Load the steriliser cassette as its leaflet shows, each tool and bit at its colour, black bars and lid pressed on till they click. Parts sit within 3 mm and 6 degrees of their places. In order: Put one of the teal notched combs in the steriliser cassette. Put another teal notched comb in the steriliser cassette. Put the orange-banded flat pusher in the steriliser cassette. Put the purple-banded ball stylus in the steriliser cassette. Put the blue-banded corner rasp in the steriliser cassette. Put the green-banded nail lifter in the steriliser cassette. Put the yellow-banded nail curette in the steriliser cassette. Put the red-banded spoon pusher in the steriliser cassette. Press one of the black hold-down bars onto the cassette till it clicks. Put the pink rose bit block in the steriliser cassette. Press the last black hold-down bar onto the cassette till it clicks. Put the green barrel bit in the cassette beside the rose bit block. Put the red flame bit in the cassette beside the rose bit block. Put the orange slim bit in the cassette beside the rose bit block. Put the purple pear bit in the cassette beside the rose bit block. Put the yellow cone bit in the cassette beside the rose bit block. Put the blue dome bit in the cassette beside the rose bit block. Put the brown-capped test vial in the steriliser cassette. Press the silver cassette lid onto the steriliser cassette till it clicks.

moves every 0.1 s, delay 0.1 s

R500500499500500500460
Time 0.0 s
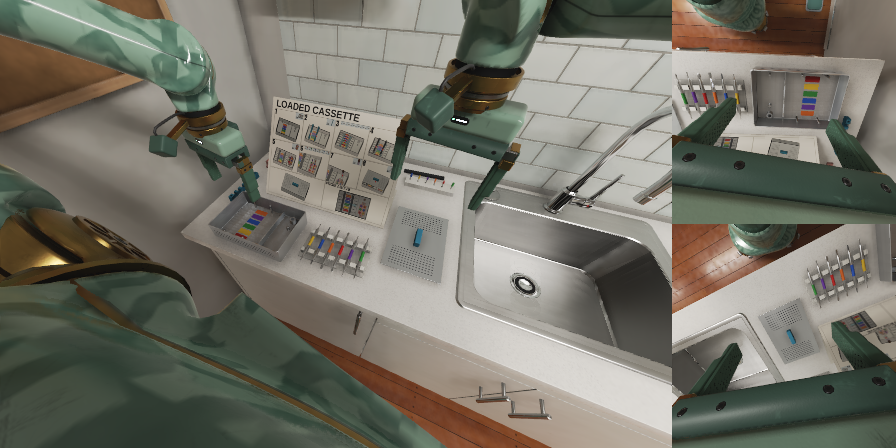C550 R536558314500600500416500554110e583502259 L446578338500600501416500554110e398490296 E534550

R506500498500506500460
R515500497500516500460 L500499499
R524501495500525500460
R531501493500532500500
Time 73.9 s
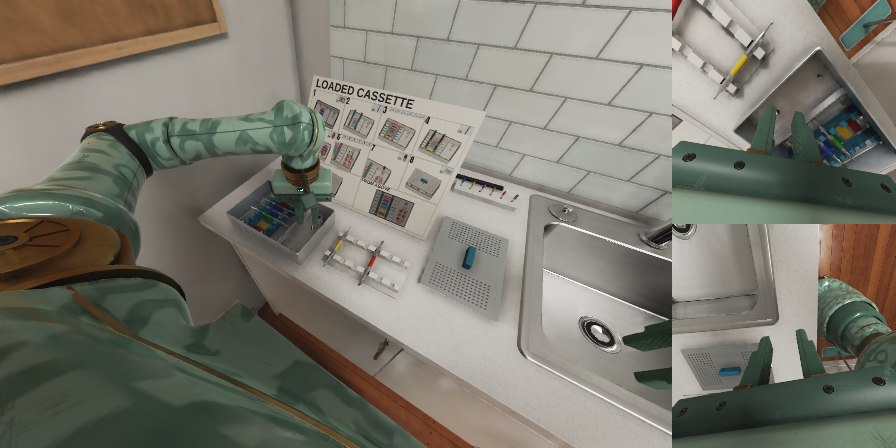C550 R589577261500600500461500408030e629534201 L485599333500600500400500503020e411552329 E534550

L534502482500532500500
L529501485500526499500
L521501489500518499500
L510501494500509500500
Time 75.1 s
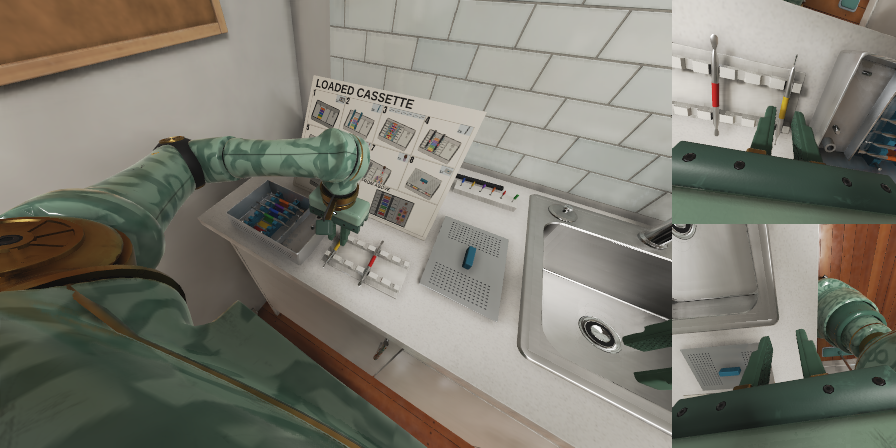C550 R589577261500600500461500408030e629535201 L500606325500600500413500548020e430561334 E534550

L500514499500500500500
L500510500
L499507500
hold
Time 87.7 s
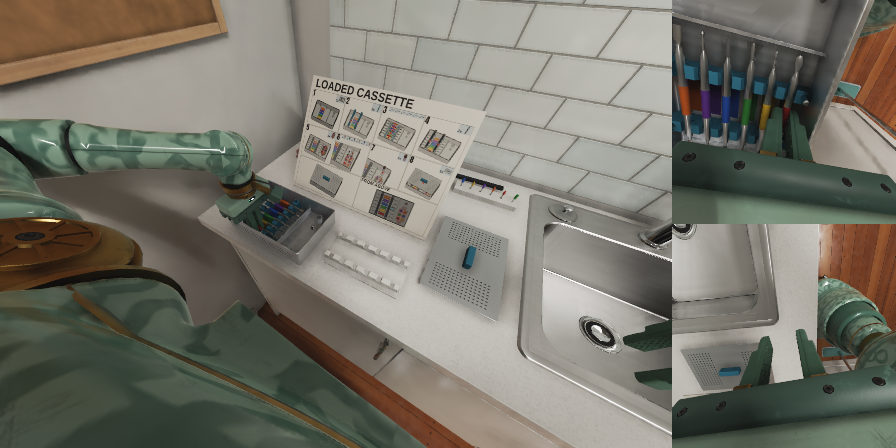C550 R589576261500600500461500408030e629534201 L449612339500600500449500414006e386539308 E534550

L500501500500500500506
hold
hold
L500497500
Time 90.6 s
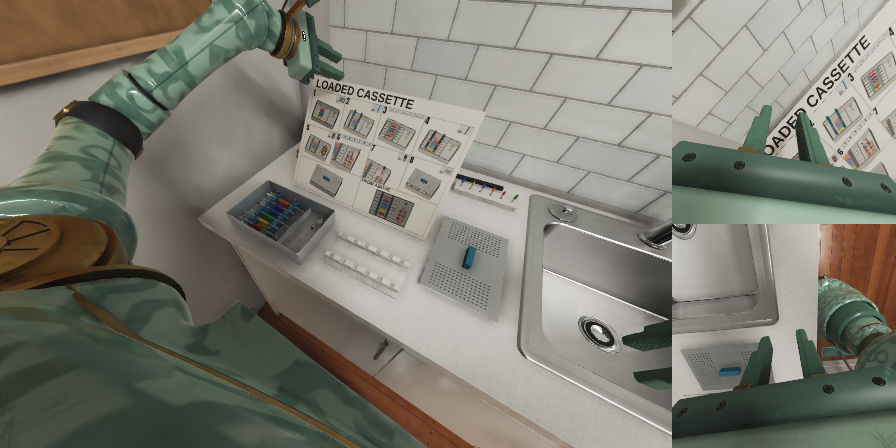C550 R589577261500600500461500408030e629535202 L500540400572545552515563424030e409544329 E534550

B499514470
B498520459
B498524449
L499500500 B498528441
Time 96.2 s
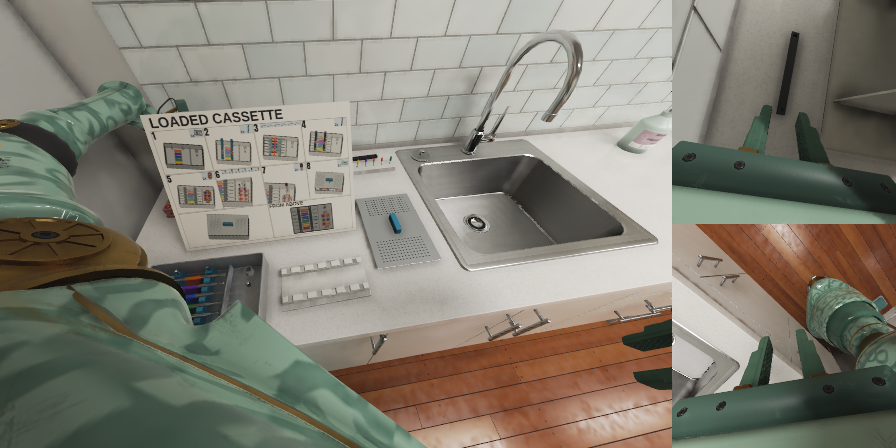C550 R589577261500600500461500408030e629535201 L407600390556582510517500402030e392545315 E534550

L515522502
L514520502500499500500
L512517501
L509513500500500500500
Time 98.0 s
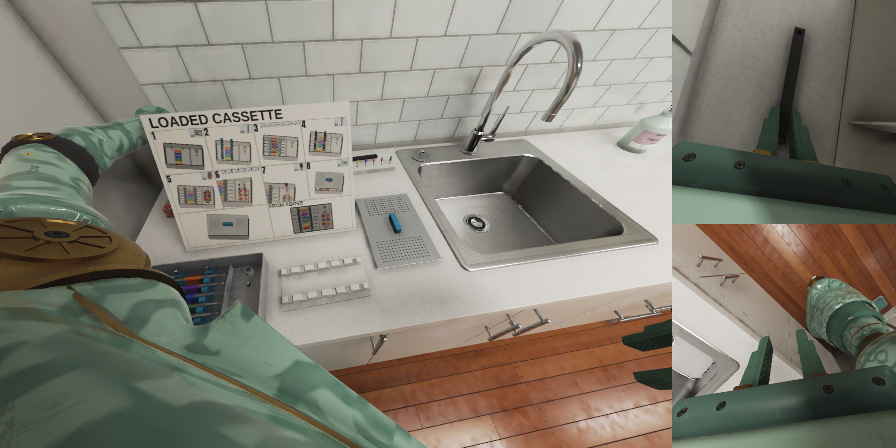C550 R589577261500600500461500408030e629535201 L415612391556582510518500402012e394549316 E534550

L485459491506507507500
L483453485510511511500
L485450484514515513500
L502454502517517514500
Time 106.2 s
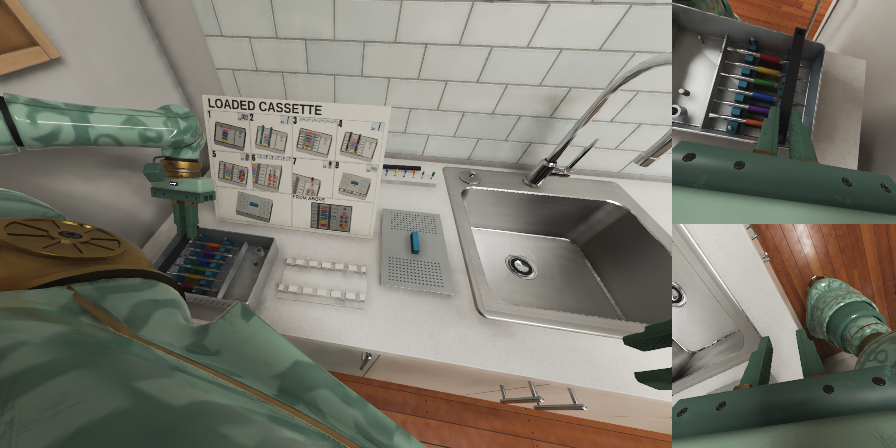C550 R589577261500600500461500408030e629535201 L417599323492582443401500514012e382526300 E534550

L500505500
L500505499
L500505499
L500505500
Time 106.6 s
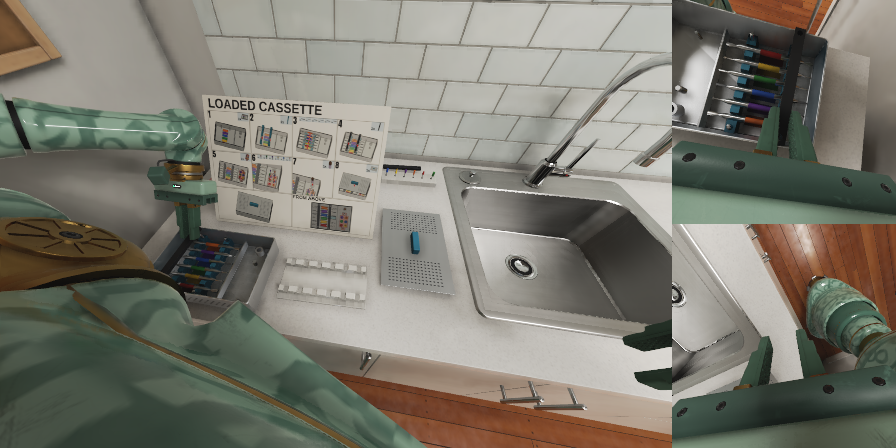C550 R589577261500600500461500408030e629535201 L417602323492582443401500514012e382528301 E534550

L500505500
L500505500
L499505500
L499505499
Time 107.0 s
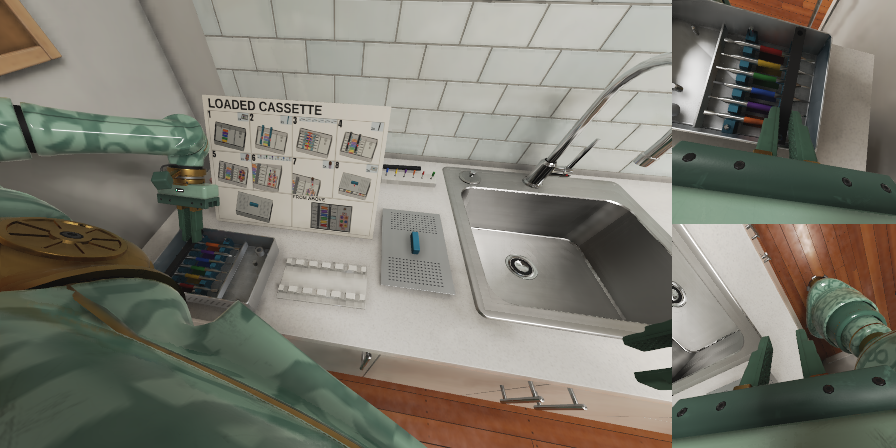C550 R589577261500600500461500408030e629535201 L417604323492582443401500514012e383529302 E534550

L500506499
L500506500
L500505500
L500503499
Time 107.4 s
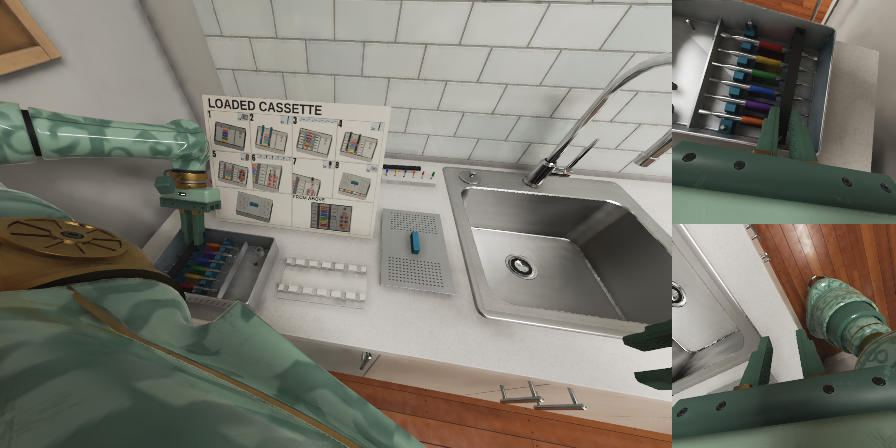C550 R589577261500600500461500408030e629535201 L417607323492582443401500514012e383530302 E534550

L500500500
hold
hold
L500500499
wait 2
L500500500500500500510
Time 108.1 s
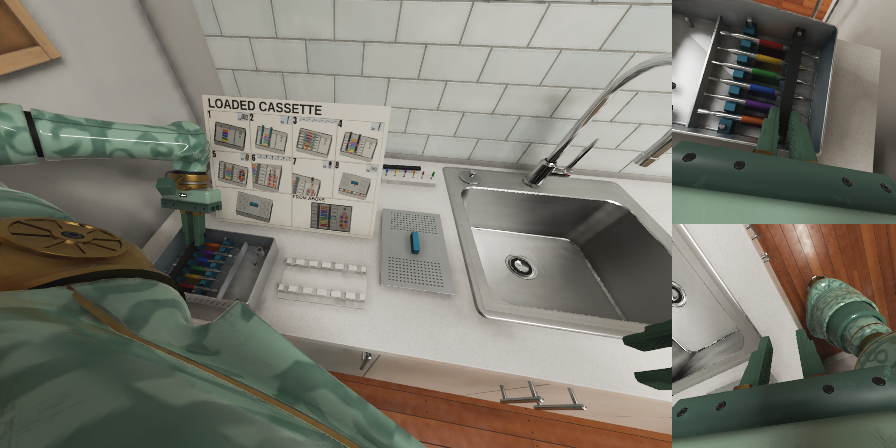C550 R589577261500600500461500408030e629535201 L417607323492582443401500514012e383530302 E534550

hold
hold
L500494498501500500500
L499486497503500500500
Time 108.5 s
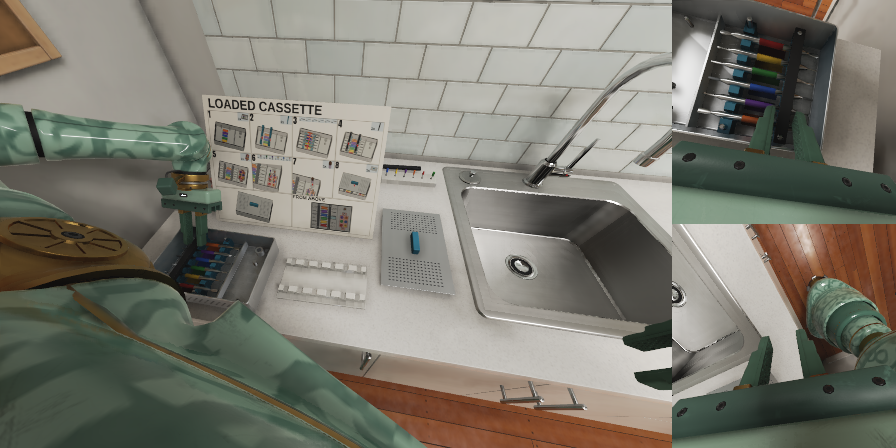C550 R589577261500600500461500408030e629534201 L417607323492582443401500514022e383530303 E534550

L498486490508500499500
L497493480514500497500
L496499477518500496500
L496501479519500496477e489476455
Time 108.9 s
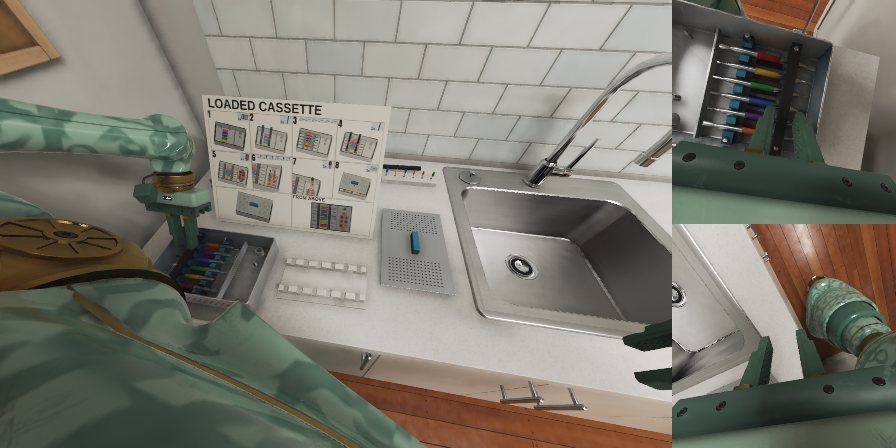C550 R589577261500600500461500408030e629534201 L416603318493588454401500515022e380521294 E534550

L498501486516500497500e492487463
L500500495511500498500
L501500500506500499500
hold
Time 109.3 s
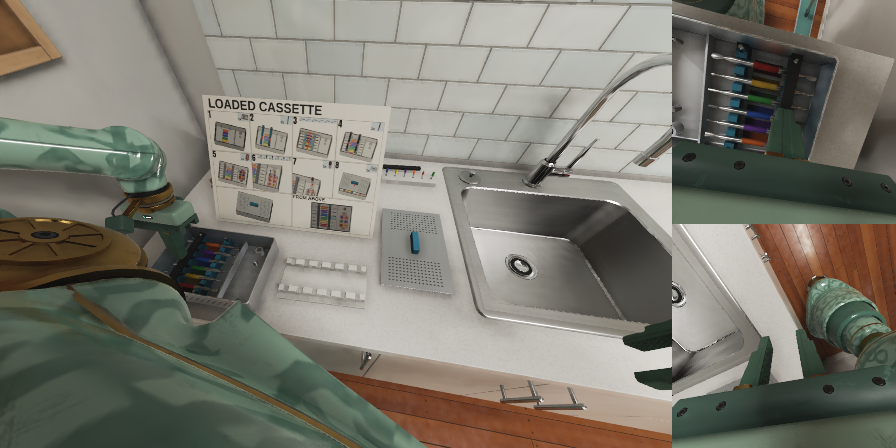C550 R589577261500600500461500408030e629535201 L416604313496597477401500515000e377514279 E534550

hold
hold
L499501500
L499505500
L500507500
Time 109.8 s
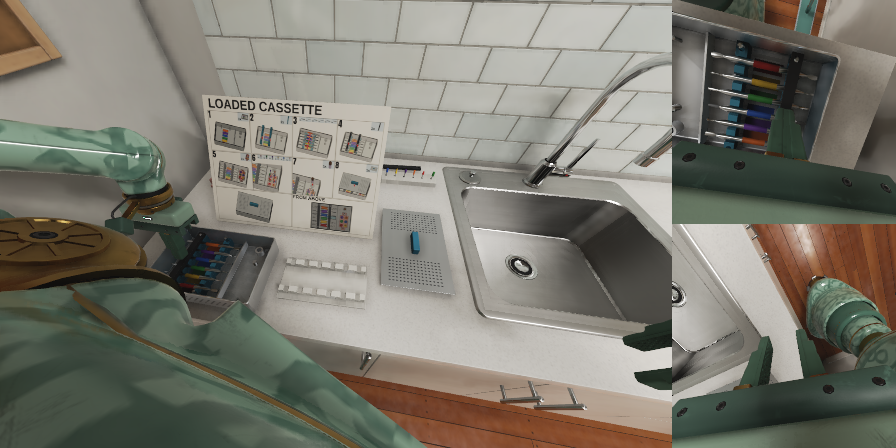C550 R589577261500600500461500408030e629535201 L416604313496597478401500514000e377514278 E534550

L500507499
L500506499
L500508499
L500510499
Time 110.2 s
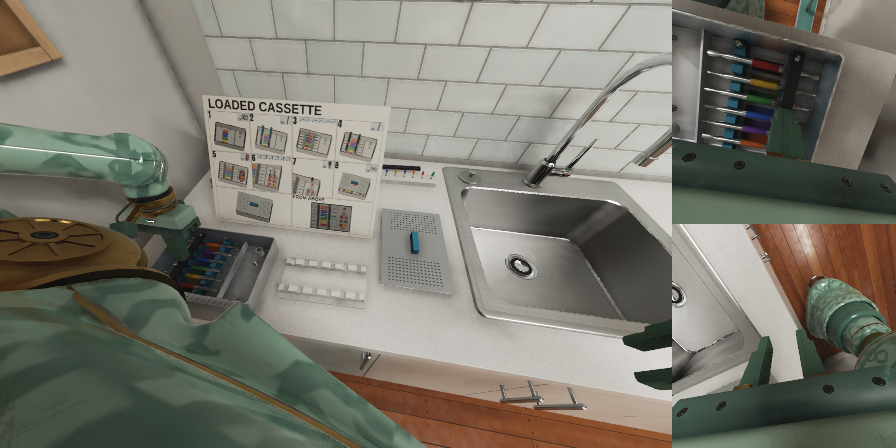C550 R589577261500600500461500408030e628535202 L415606313496598478401499514000e376514280 E534550

L500511499
hold
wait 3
L500508499
L500504499
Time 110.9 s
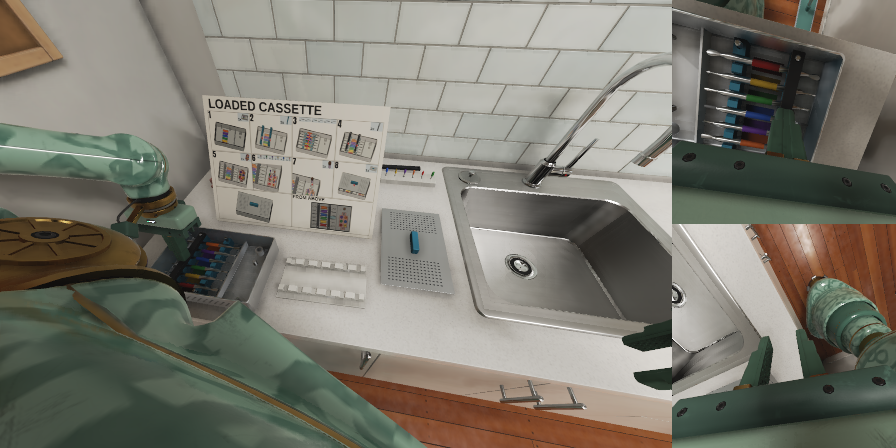C550 R589577261500600500461500408030e628535202 L415606313496598479401499514000e376515280 E534550

L500500499
L500496499
L500495499
hold
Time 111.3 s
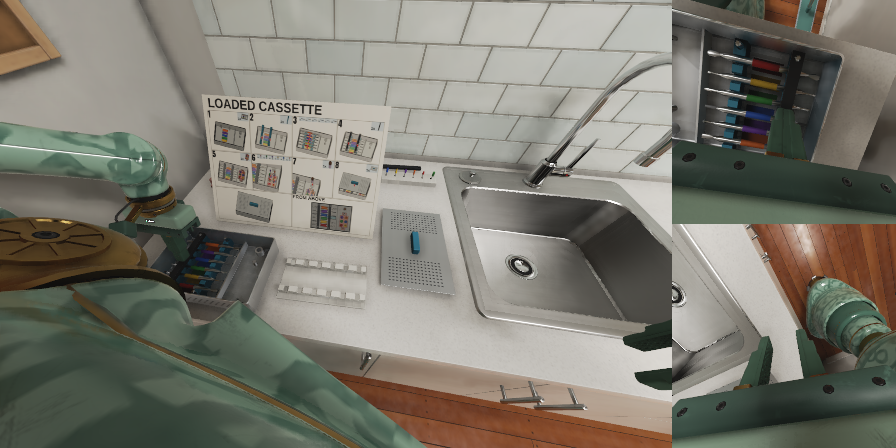C550 R589576261500600500461500408030e629534201 L416606312496597478401500514000e377514279 E534550

hold
hold
hold
L500486503
L500472509e501493494
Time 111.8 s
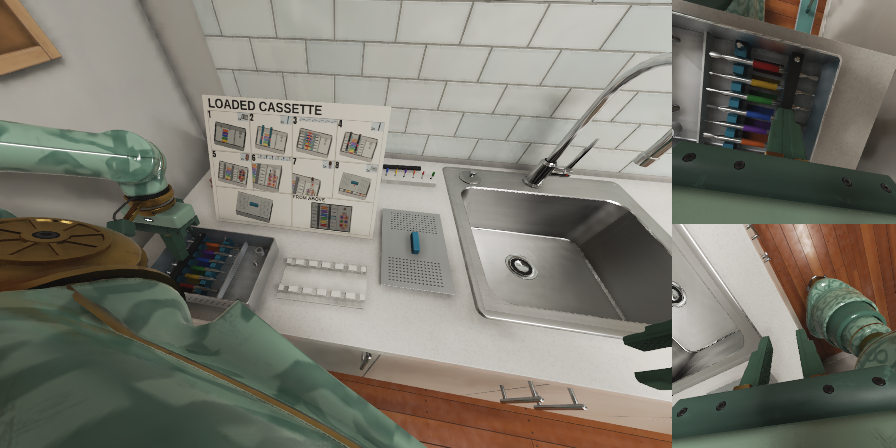C550 R589576261500600500461500408030e629534201 L416604313497597478401500514000e377513279 E534550

L501465524e502497503
L502464539500501500540
L502468542501510500540
L501472539502520499540
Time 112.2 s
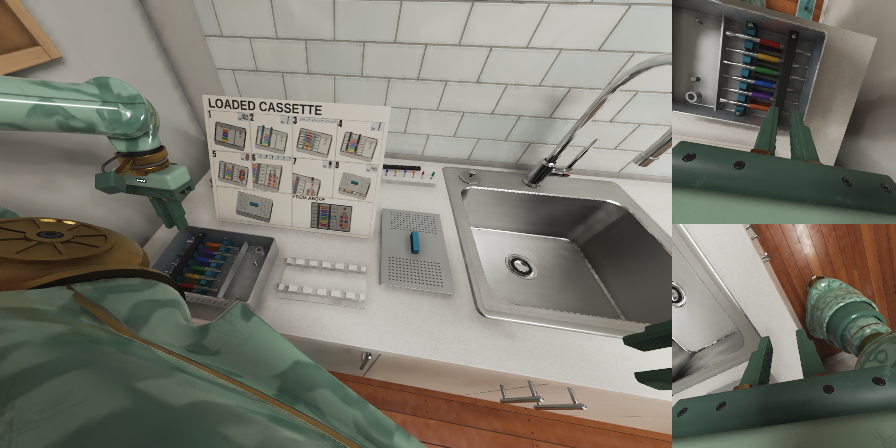C550 R589576261500600500461500408030e629535201 L416589325496598478401500517031e378511280 E534550

L497474544503529498540
L492477553504535498530e503523527
L483489558504537497500e503530527
L476504558504537496500e504531524
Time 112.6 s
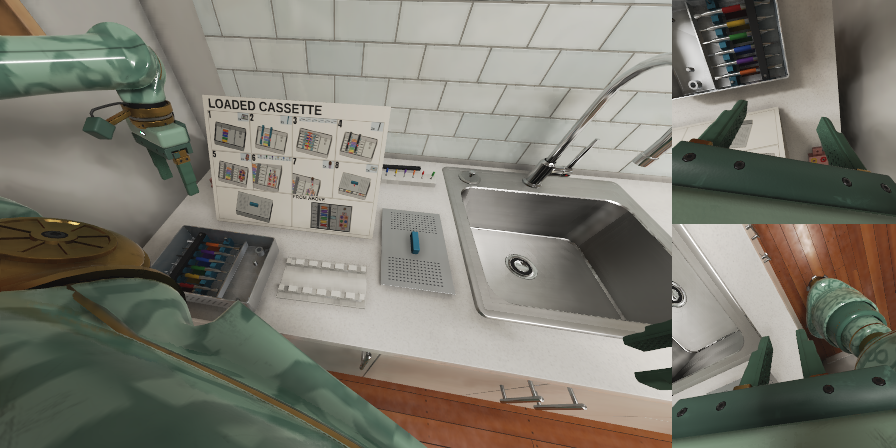C550 R589576261500600500461500408030e629534201 L413579345491599486419501558085e379517291 E534550

L471517554504537496500
L471525550504538496500
L478528552503538496500
L488529555503537496500
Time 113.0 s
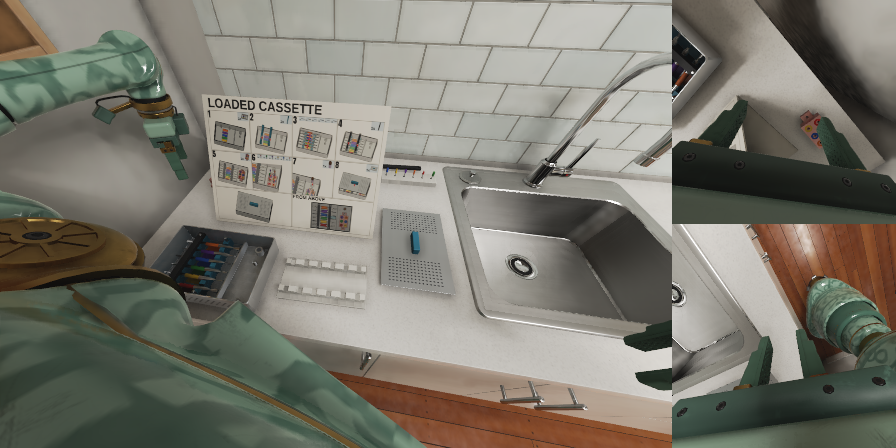C550 R589576261500600500461500408030e629534201 L401586368494600495462502593085e382529301 E534550

L500527555502536496500
L508524551502533496500
L511518539502523497500
L509511526501513499500
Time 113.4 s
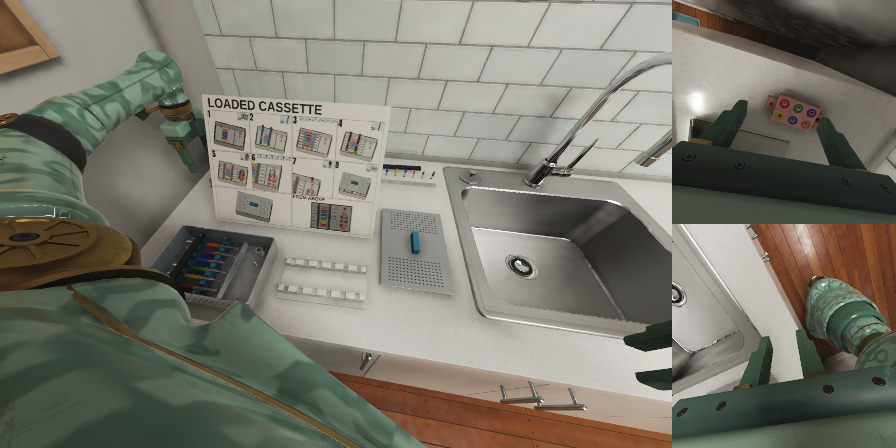C550 R589576261500600500461500408030e629534201 L401597390500600499511501599085e394544317 E534550

L505505513501506501500
hold
L500500501501501501500
hold
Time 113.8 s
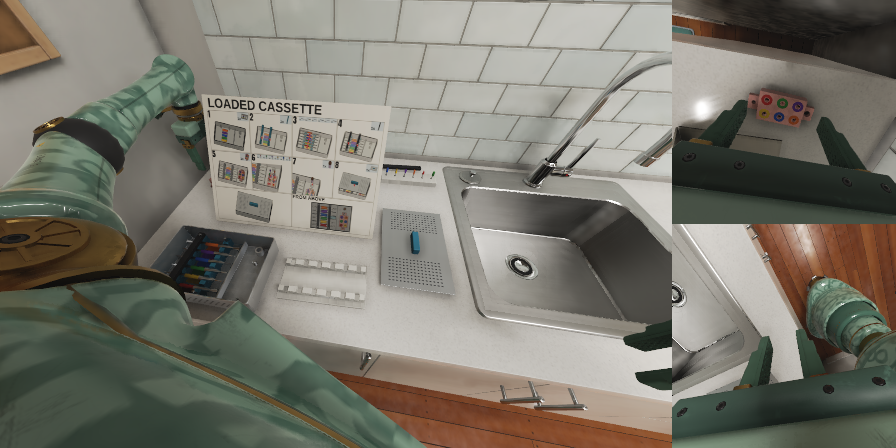C550 R589576261500600500461500408030e629534201 L403600395500600499519501598085e402548323 E534550

L500499500
L500501499
L500507499
L500514499
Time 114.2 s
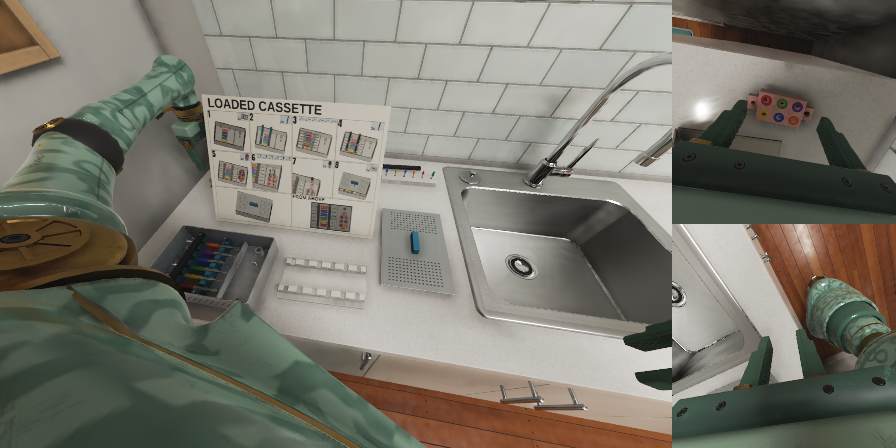C550 R589576261500600500461500408030e629534201 L403600395500600500520500598085e402548323 E534550

L500519499
L499520499501501499500
L499517499
L499513499
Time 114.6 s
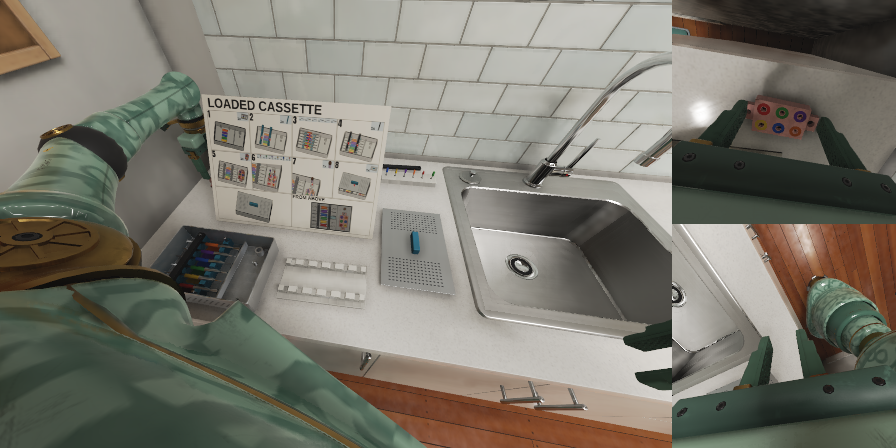C550 R589576261500600500461500408030e629534201 L403608395500600500520500598085e402550323 E534550

L500510500
L501507500
L501504499
hold
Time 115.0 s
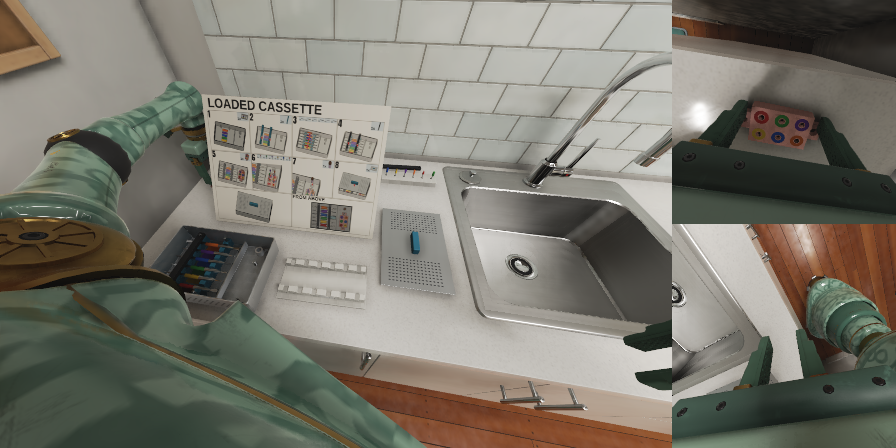C550 R589576261500600500461500408030e629534201 L403613395500600500521499598085e403552323 E534550

hold
L500499500500500500474
hold
L500500500
hold
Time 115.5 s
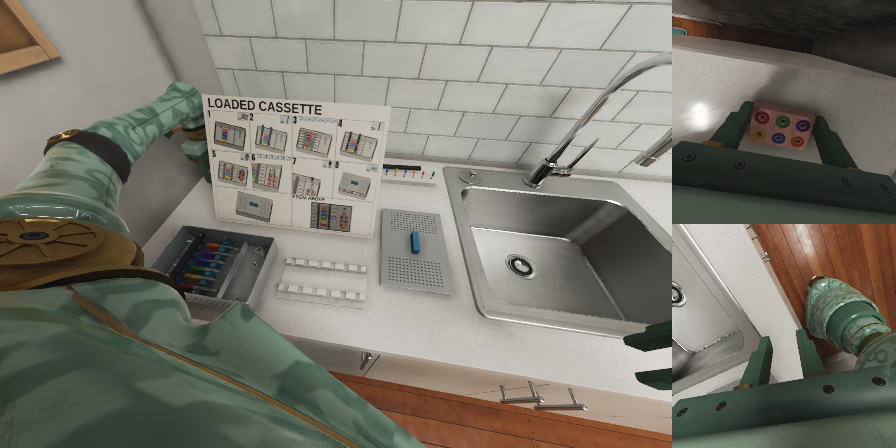C550 R589576261500600500461500408030e629534201 L403613395500600500521500598071e402552323 E534550

hold
hold
R508503495500504500500 L500486500
R516506491500508500500 L500471499
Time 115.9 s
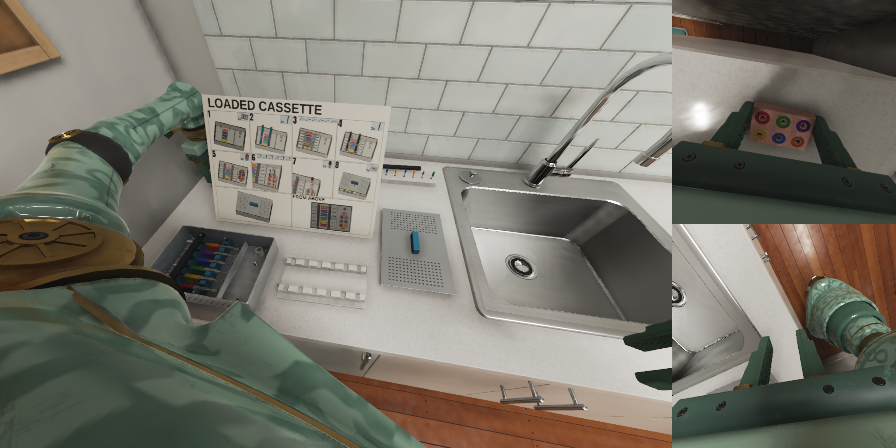C550 R590576260500600500460500408030e629534201 L403612395500600500521500598071e403552323 E534550

R519507488500509500500 L500457494e490482496
R519507488500509500500 L499450489e486480492
R519507489500509500500 L498450481e480479485
R520507489500509500500 L498453474
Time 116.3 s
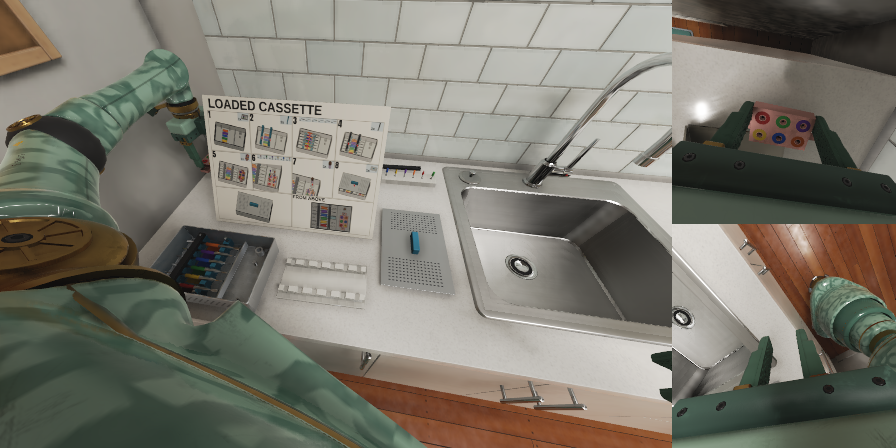C550 R598580256500600500448500415030e629536193 L403594392500600501521499598071e398546320 E534550

R520507489500510499500 L498455468
R520507489500510499500 L498456466
R519507489500509500500 L498458466499505500500
R519507489500509500500 L499459466499511499500
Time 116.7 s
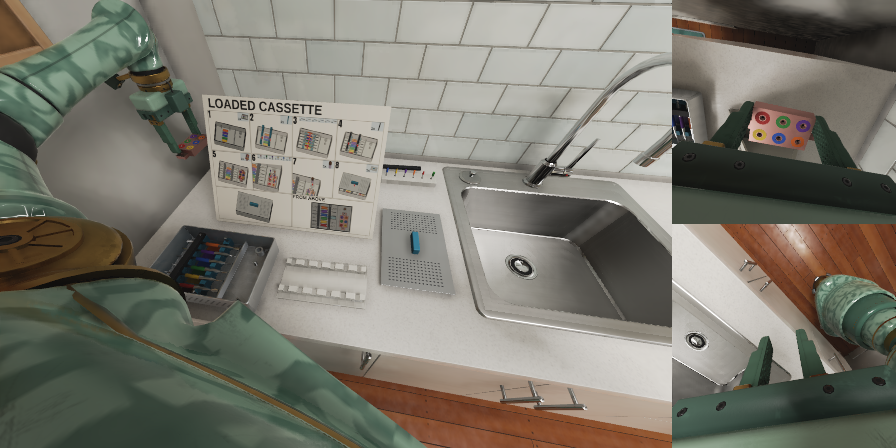C550 R607583252500600500436500423030e628538184 L402574378500600501522499598071e388537310 E534550

R520507490500509500500 L502460465498515499500
R520507489500509500500 L506463464498517499500
R519507489500509499500 L520477465499519500500e490484480
R519507490500509499500 L534493467499519500500e493486484
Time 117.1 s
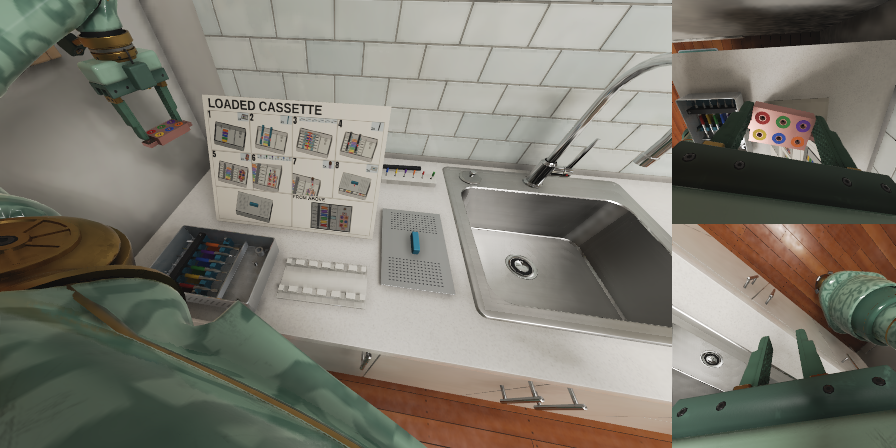C550 R615587247499600500426500433030e627539177 L405559363500600501544499590071e382531301 E534550

R520508490500510500500 L543508473499519499500
R520508490500510500500 L546519480499519499500
R519507490500509499500 L546525485499519499500
R519506489500509499500 L546527487499519499500
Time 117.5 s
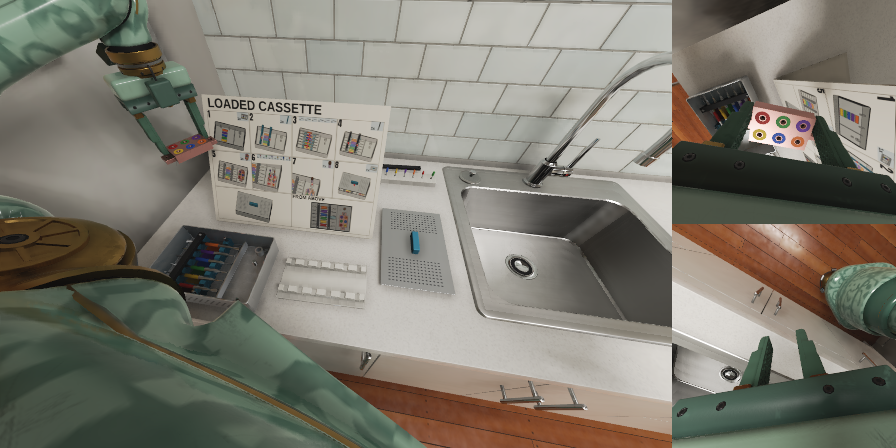C550 R624590243500600500417500444030e625539171 L423563353499600501568500574071e380528298 E534550

R518506490500509500500 L546528489499519499500
R516506491500508500500 L547527490500519499500
R510504494 L549522492500519499500
L551516494500518499500
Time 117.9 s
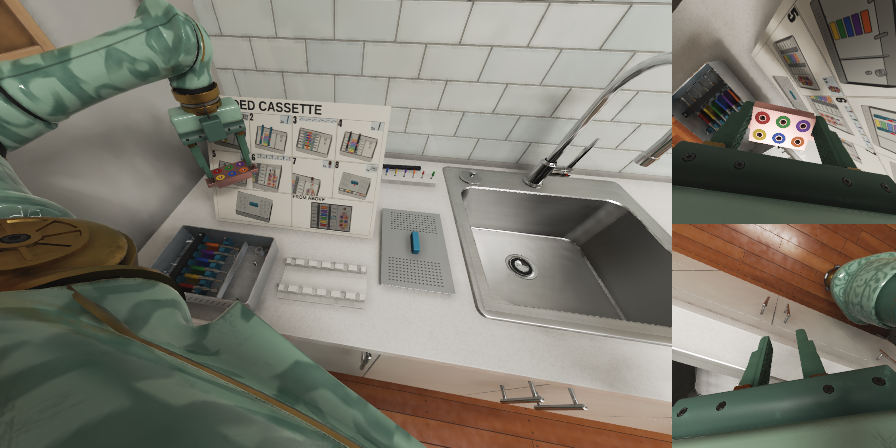C550 R631593239500600500411500455030e624539167 L443575349500600500586500552071e385534306 E534550

L553507497500518499500e534522536
L554498501500519500500e543517538
L554490504500519500500
L553485505500518500500
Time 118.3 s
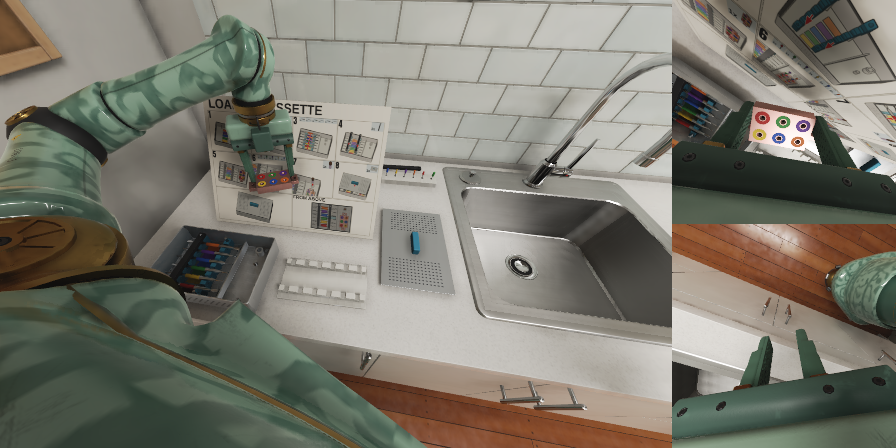C550 R632593239500600500411500455030e623539167 L466578349499600500597501526071e400543322 E534550

L550481507500518499500e546490526
L548478508500518499500e544478521
L546476508501514499500e542473516
L543476509501510499500e538472511
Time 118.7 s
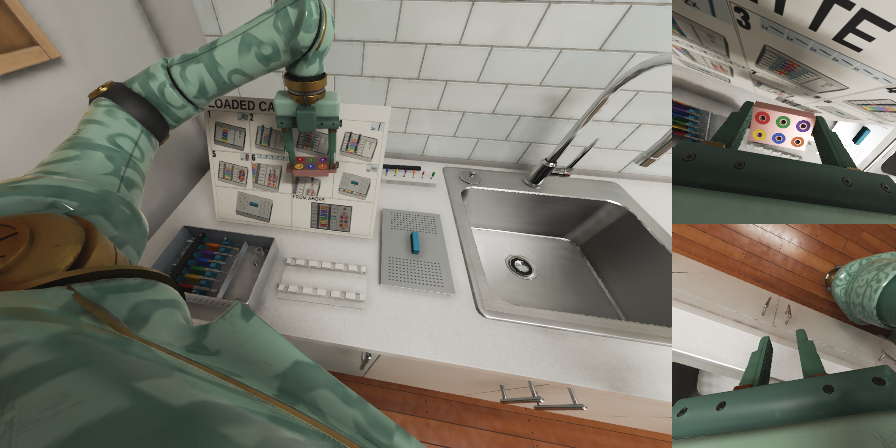C550 R632593239500600500411500455030e623539167 L488569352499600499600501499071e421540334 E534550

L534479508
L524484506500502500500
L512492503
L503497500
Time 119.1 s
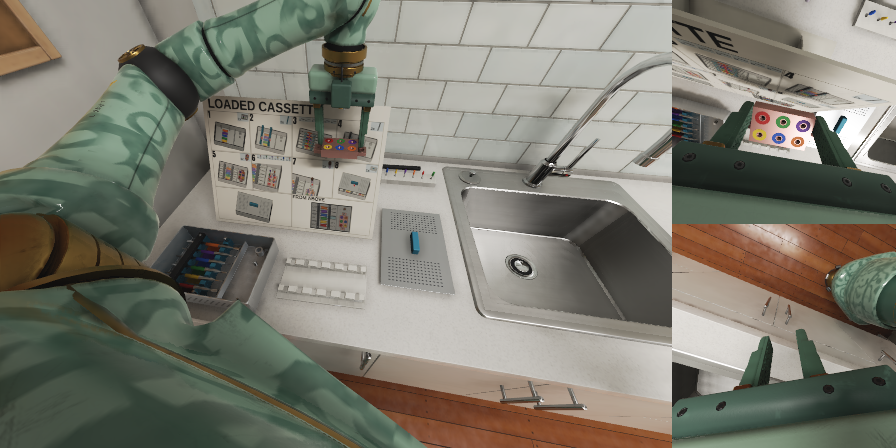C550 R632593239500600500411500455030e623539167 L502561355499600500600501492071e435530338 E534550

hold
hold
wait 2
B500500502
B500499509
